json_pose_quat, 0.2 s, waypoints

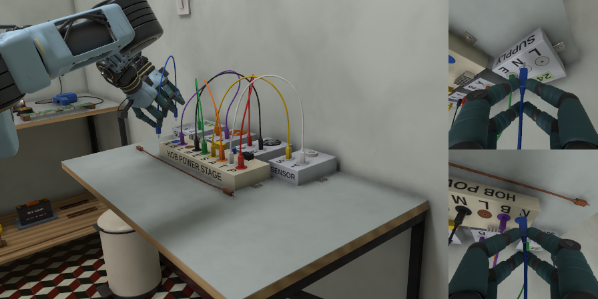R 528 147 920, 57 18 -80, -30 95 0, 4, tips 18 -9 129, 19 11 130, -19 5 128, -19 -4 128. L 663 279 920, 48 -36 -80, 62 79 1, 4, tips 18 9 129, 19 -11 130, -19 -4 128, -19 5 128. Base. Camera -4 -941 1199, 54 78 -30, 81 -58 -7
{"right": {"position": [0.528, 0.147, 0.920], "rotation": [0.312, -0.143, 0.938, 0.048], "gripper": 0.004, "thumb": [0.018, -0.009, 0.129], "index": [0.019, 0.011, 0.130], "middle": [-0.019, 0.005, 0.128], "ring": [-0.019, -0.004, 0.128]}, "left": {"position": [0.663, 0.279, 0.920], "rotation": [0.303, 0.311, 0.895, -0.098], "gripper": 0.004, "thumb": [0.018, 0.009, 0.129], "index": [0.019, -0.011, 0.130], "middle": [-0.019, -0.004, 0.128], "ring": [-0.019, 0.005, 0.128]}, "base": [0.000, 0.000, 0.000]}

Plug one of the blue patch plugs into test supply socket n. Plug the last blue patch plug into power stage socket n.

{"right": {"position": [0.580, 0.158, 0.907], "rotation": [0.380, -0.110, 0.916, 0.062], "gripper": 0.000, "thumb": [0.018, 0.018, 0.111], "index": [0.019, -0.033, 0.091], "middle": [-0.019, -0.031, 0.097], "ring": [-0.019, 0.031, 0.096]}, "left": {"position": [0.704, 0.257, 0.906], "rotation": [0.349, 0.237, 0.900, -0.109], "gripper": 0.000, "thumb": [0.018, -0.019, 0.111], "index": [0.019, 0.033, 0.092], "middle": [-0.019, 0.031, 0.096], "ring": [-0.019, -0.030, 0.096]}, "base": [0.000, -0.001, 0.000]}
